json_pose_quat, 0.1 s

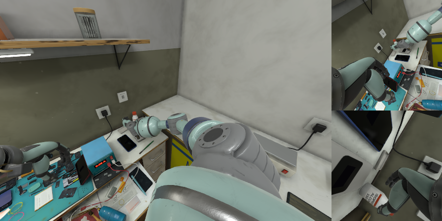R 688 -540 79, 36 -90 -25, 90 41 -18, 64, tips 15 7 125, 21 86 126, 4 86 125, -13 87 122. L 483 -64 299, 0 1 -100, -66 75 0, 45, tips 15 -17 124, 24 -76 125, 6 -77 125, -10 -40 66. Camera 96 -76 655, 42 -71 -56, -85 -52 1
{"right": {"position": [0.688, -0.540, 0.079], "rotation": [0.470, 0.381, 0.694, -0.391], "gripper": 0.064, "thumb": [0.015, 0.007, 0.125], "index": [0.021, 0.086, 0.126], "middle": [0.004, 0.086, 0.125], "ring": [-0.013, 0.087, 0.122]}, "left": {"position": [0.483, -0.064, 0.299], "rotation": [0.003, -0.356, 0.935, 0.004], "gripper": 0.045, "thumb": [0.015, -0.017, 0.124], "index": [0.024, -0.076, 0.125], "middle": [0.006, -0.077, 0.125], "ring": [-0.010, -0.040, 0.066]}}

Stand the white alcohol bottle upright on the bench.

{"right": {"position": [0.681, -0.520, 0.107], "thumb": [0.015, 0.006, 0.125], "index": [0.021, 0.087, 0.126]}}
